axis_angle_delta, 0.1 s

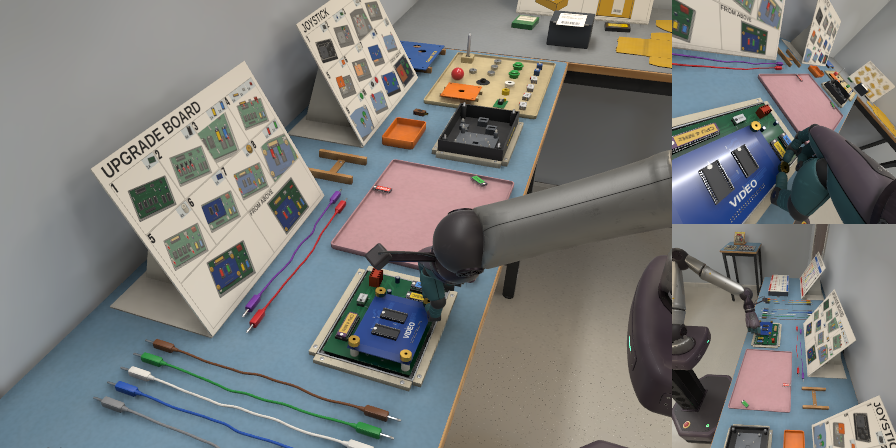R 442 142 30, 0 -1 -100, 41 -91 1, 8, tips 18 30 106, 18 61 108, 7 45 62, -10 43 56, -22 42 51. Base. Camera 276 859 693, 33 -75 -57, -92 -39 -3

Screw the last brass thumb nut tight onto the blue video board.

position: 0.1 -0.2 0.0; rotation: 0.02 0.01 1.00 25.5; gripper: 1.2; thumb: 0.0 -0.2 0.0; index: -0.1 0.4 0.0; middle: 0.0 -0.1 0.2; ring: -0.1 0.0 0.1; little: 0.0 -0.1 0.1
base: 0.0 0.0 0.0
